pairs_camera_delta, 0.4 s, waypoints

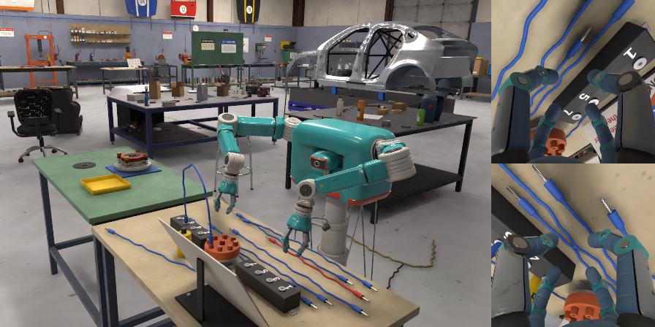R -96 195 1805, -23 96 17, 65 28 -71, 48, tips 0 -30 123, 30 0 123, 0 31 123, -31 0 124. L 162 292 1430, -22 97 14, 51 24 -83, 47, tips 0 30 123, 30 0 123, 0 -31 123, -30 0 123. Base. Camera 803, 2 -96 -28

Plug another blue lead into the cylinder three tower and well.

R: position x=+53 y=+16 z=-17 rotation rx=+21.6 ry=-16.9 rz=-5.0 grip=-1 thumb thumb_x=+0 thumb_y=+0 thumb_z=+0 index index_x=-1 index_y=+0 index_z=+0 middle middle_x=+0 middle_y=+0 middle_z=+0 ring ring_x=+0 ring_y=+0 ring_z=+0 | L: position x=+113 y=+41 z=-71 rotation rx=-8.1 ry=+22.5 rz=-15.5 grip=-1 thumb thumb_x=+0 thumb_y=+0 thumb_z=+0 index index_x=-1 index_y=+0 index_z=-1 middle middle_x=+0 middle_y=+0 middle_z=+0 ring ring_x=-1 ring_y=+0 ring_z=+0
